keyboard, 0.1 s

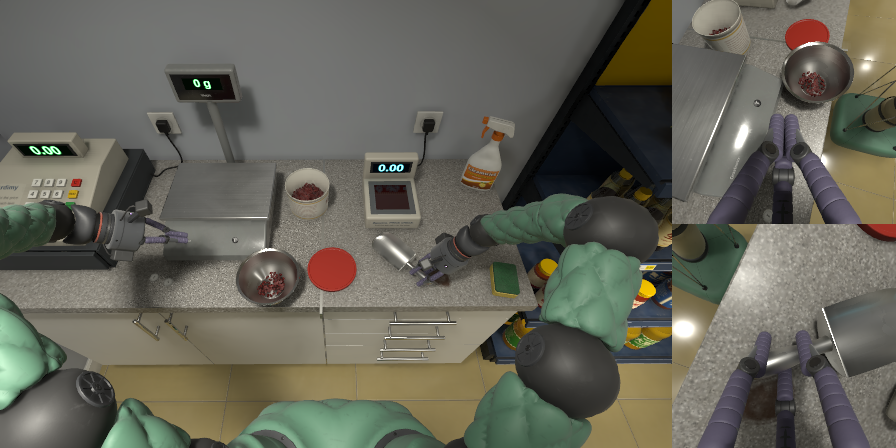R 236 883 458, -48 87 -3, -77 -41 49, 29. L -361 684 453, 72 64 27, 53 -26 -80, 2. Camera 1782, 0 81 59, 100 0 0

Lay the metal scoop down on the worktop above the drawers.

R> a1 x28 L> x2
